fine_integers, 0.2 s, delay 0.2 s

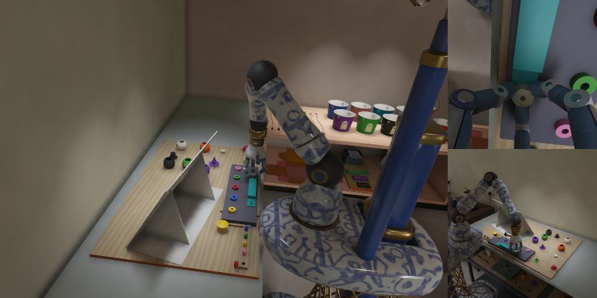R 261 -345 53, -1 1 -100, 93 -36 -1, 19, tips 0 -17 146, 16 8 147, -15 8 146. Base. Camera 289 825 787, 8 -88 -47, -99 -12 6
26082,-34477,5336,-25865,-17664,71,1853,0,-1702,14594,1565,835,14652,-1488,829,14573,0,0,0

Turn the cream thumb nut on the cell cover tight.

26095,-34447,5338,-30845,-5102,81,353,0,-339,13919,-351,-253,13556,260,-71,13594,-9,16,0
